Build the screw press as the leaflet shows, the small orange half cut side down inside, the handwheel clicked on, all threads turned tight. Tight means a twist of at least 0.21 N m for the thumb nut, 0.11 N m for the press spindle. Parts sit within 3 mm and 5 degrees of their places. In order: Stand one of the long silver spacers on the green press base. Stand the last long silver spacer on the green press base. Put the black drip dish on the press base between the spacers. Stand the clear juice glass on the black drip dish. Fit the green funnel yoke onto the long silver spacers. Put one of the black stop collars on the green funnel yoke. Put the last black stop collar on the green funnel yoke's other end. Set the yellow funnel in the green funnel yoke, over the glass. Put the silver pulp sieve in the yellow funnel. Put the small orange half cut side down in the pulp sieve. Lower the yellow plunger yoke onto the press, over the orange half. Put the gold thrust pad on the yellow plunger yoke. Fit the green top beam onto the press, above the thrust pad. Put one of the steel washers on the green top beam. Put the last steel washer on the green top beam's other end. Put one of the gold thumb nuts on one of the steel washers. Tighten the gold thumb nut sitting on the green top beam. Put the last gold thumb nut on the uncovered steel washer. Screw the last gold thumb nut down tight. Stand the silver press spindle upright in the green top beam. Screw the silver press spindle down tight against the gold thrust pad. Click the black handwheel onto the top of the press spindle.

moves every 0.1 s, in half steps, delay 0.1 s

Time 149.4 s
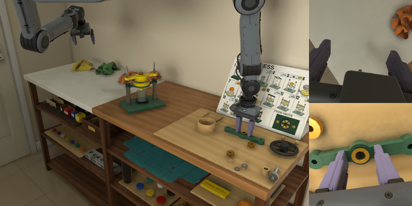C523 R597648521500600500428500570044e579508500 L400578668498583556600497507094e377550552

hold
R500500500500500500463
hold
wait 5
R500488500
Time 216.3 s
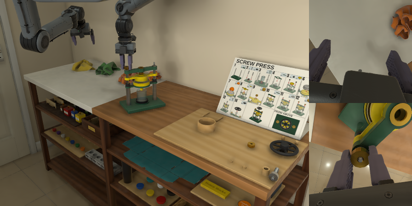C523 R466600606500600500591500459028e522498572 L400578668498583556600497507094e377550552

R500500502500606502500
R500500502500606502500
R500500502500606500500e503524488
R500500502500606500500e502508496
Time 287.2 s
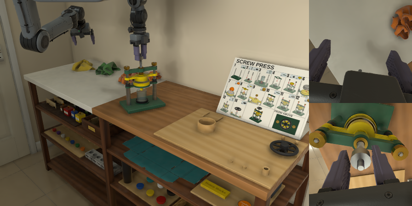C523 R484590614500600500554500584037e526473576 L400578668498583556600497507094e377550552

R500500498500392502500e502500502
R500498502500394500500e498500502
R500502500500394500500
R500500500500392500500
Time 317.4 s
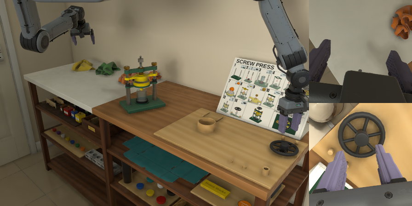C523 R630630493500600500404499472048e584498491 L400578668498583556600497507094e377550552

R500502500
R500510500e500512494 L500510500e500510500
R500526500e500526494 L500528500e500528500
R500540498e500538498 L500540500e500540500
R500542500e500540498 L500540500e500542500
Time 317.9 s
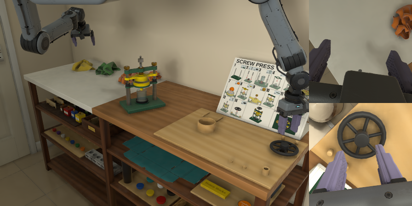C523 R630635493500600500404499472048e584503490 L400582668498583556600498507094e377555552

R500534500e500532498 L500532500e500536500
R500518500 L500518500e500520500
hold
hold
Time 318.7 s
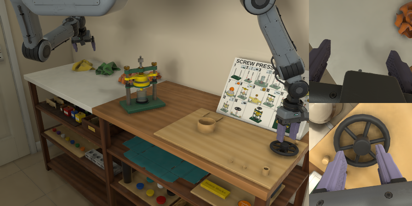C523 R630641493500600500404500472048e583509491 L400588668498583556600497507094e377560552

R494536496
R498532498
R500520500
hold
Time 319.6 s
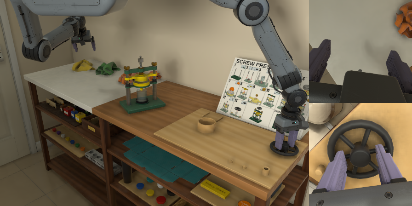C523 R629648492500600500404500472044e580517492 L400588668498583556600498507094e377560552

R500500500500500500463
hold
hold
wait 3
R500488500
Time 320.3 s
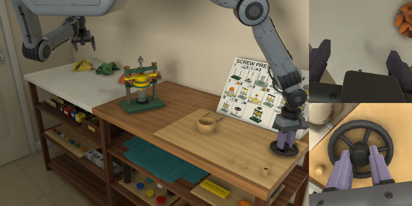C523 R629648492500600501404501472030e580517492 L400588668498583556600497507094e377560552

R498476502
R489468513
R468466526
R445460543
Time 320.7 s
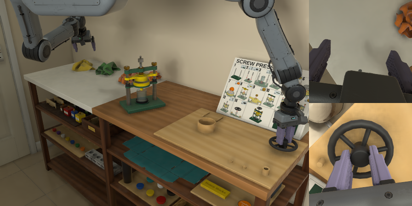C523 R626642495501600501404501472030e584507490 L400588668498583556600497507094e377560552

R433454556
R426454564
R422454566
R420456566500498502500
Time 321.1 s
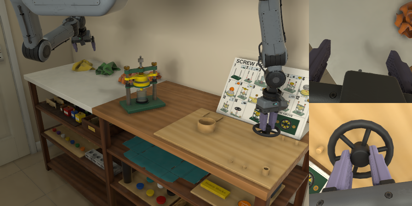C523 R610632508501600501404501472030e587494484 L400588668498583556600497507094e377560552

R422456566500494502500
R422456566500488502500
R422456564500482500500
R420458564500480500500
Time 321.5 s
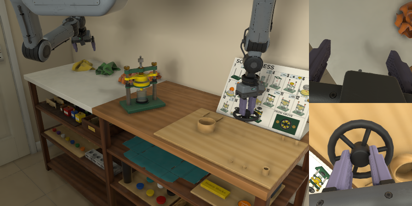C523 R592622522501600500407501464030e587489481 L400588668498583556600497507094e377560552

R420456566500478500500
R422454564500476502500
R422454564500474502500
R422452562498474500500e504504538
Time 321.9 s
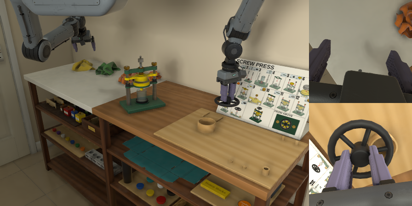C523 R575612536500600501415501448030e587489485 L400588668498583556600498507094e377560552

R422450562498474500500e503504546
R422452564500474500500e503504552
R420456562500472500500e498512562
R420458566500472500500e496514572
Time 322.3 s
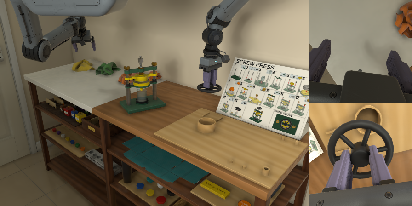C523 R558601550501600501427501431030e588490496 L400588668498583556600498507094e377560552

R420460566500472500500e491512582
R420460568500472500500
R420462568498472502500
R420462568498474502500
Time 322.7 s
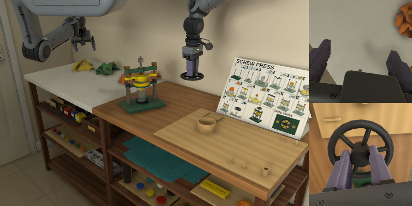C523 R540592565500600500444500417030e585493515 L400588668498583556600498507094e377560552

R420464568500474500500e466498598
R420466570500474500500e458478606
R420466570500474500500e450460607
R420464570500474500500e442460601
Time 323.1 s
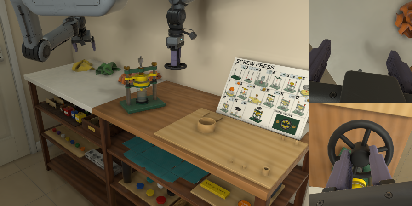C523 R522584580500600500462500408030e575489538 L400588668498583556600498507094e377560552

R420466568500476500500e435458594
R420470568500476500500e431462584
R420470572500478500500e426470576
R418474571502482500500e418466571 Le502500500
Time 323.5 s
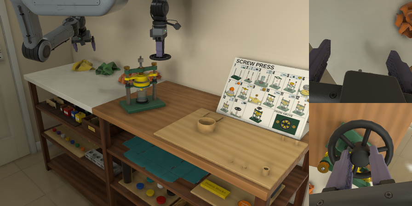C523 R504577595500600500479500402030e560481557 L400588668498583556600498507094e377560552

R418478569502484500500e412466565
R422484568
R428494564
R447508543
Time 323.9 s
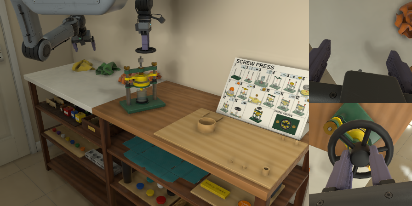C523 R487574610501600500486500401030e541477570 L400588668498583556600498507094e377559552

R471516524
R489512511
hold
R500500500
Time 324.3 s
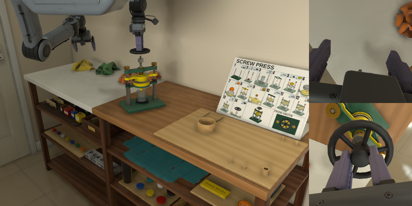C523 R483577614500600501486501401030e536479572 L400588668498583556600498507094e377559552

hold
R500502500
R502510502498498500500
R504518504
R502520502
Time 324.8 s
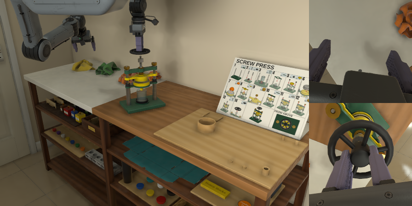C523 R483578614500600500487500401030e536480573 L400588668498583556600497507094e377559552

R502518500
R500518500
R500518500
R500510500
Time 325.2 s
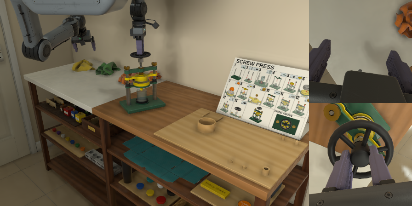C523 R483583614500600500487500401030e535483573 L400588668498583556600497507094e377559552

hold
R500502500
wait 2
R500506500
R500512500
R500516500
R500520500
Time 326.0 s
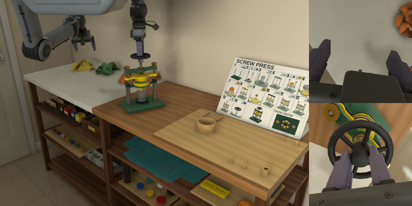C523 R484583614500600500487500401030e535483573 L400588668498583556600497507094e377559552

hold
R500520500
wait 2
R500512500
R500506500
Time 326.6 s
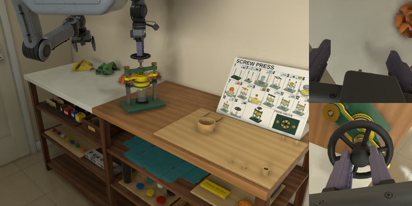C523 R484583614500600499487500401030e535483573 L400588668498583556600497507094e377559552

R500500500
R500494500
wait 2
R498496500500500500514
R500500500
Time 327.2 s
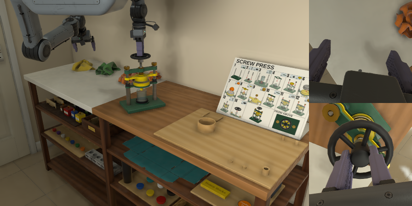C523 R484583614501600500487500401030e535483573 L400588668498583556600497507094e377559552

hold
R500500500
hold
hold
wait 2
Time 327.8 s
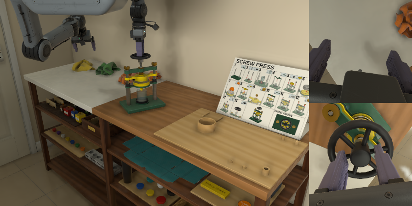C523 R484583614500600500487500401044e535483573 L400588668498583556600497507094e377559552

R500486500
R500468498
R501448488e510458497 L500500500e500502500
R500442470500500500536e514438493 Le500506500
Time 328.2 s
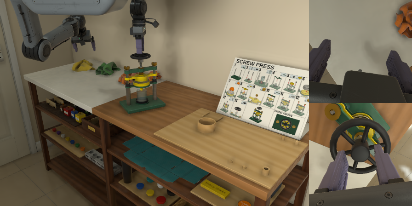C523 R483577613500600500487500401044e537479572 L400588668498583556600497507094e377559552

R501452440e529450484
R503468412498500500500e539474478
R504478402e539470476
R502480402e531464478
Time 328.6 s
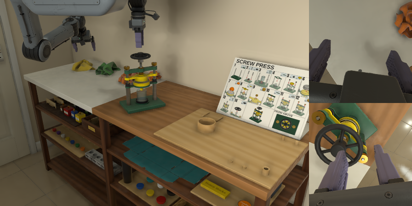C523 R484569596501600500487500401052e544469568 L400588668498583556600497507094e377560552

R501482406e523472481
R501484414
R502490434
R502492458
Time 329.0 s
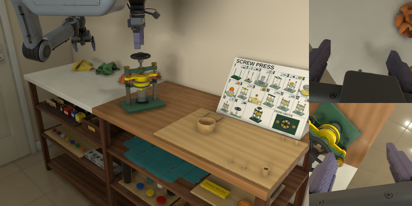C523 R484565578501600500486500401080e549465564 L400588668498583556600497507094e377560552

R501496480
hold
hold
hold
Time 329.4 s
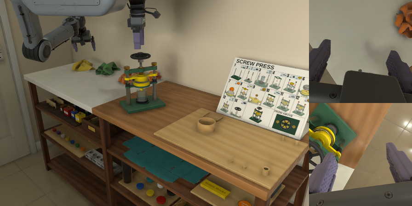C523 R485565575501600500487500401080e550465564 L400588668498583556600497507094e377560552

hold
hold
hold
hold
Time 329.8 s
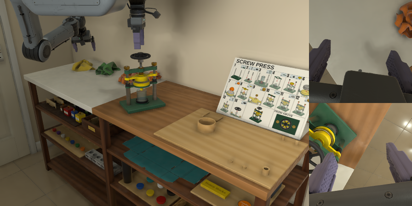C523 R485565575501600499487499401080e550465564 L400588668498583556600497507094e377560552

hold
hold
hold
hold
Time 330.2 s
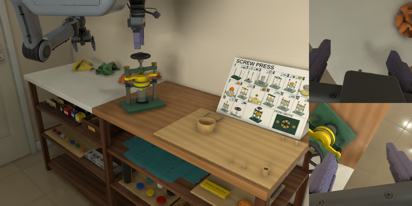C523 R485565575501600499487499401080e550465564 L400588668498583556600497507094e377560552

done
